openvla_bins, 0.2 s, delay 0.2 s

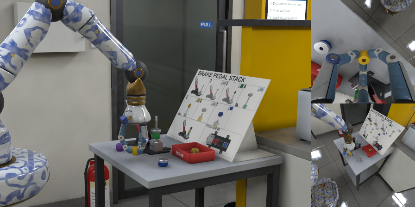R -62 148 1469, 0 98 17, -61 -14 78, 22, tips 0 -17 146, 18 10 146, -16 9 146. Camera 1271, 0 -99 -16

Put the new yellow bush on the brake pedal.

139 98 145 128 128 128 12 128 131 126 125 126 125 131 126 125
